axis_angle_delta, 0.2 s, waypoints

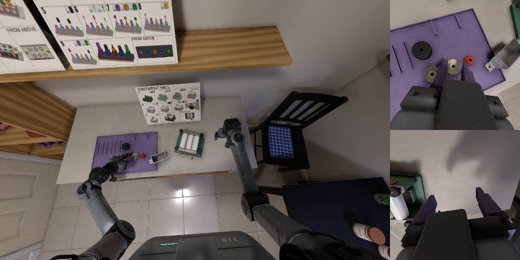R 469 -208 120, 0 0 -100, 0 -100 0, 94. L 389 416 80, 56 -31 -77, -48 -88 0, 34. Base. Camera 216 -3 943, 36 -2 -93, -6 -100 0

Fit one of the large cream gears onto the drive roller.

right position: 0.0 0.0 0.0
left position: 0.6 -0.3 -1.1
base: 0.0 0.0 0.0
